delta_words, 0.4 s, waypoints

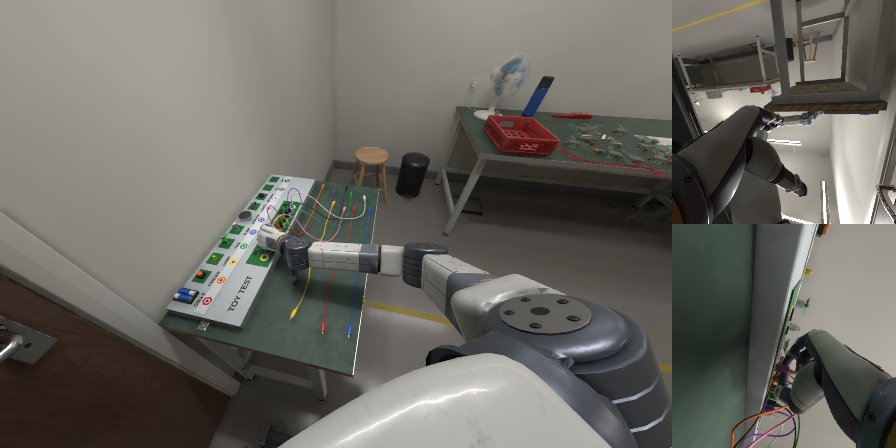R -218 581 545, -6 44 90, -100 -5 -4, 4, tips 17 33 106, 18 59 109, 6 45 62, -10 43 56, -22 42 51. L -262 700 -182, -17 -70 69, -62 -47 -63, 96, tips 15 12 123, 21 -106 124, 4 -106 125, -13 -107 122, -28 -104 102. Base. Head -30 44. Camera 1376, 0 70 71, 100 0 0

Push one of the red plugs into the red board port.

R up 4 near 2 tipaway 0 open 7t500495500i499507499m500498510r500497509l500498504 L down 1 B500500500 E501500
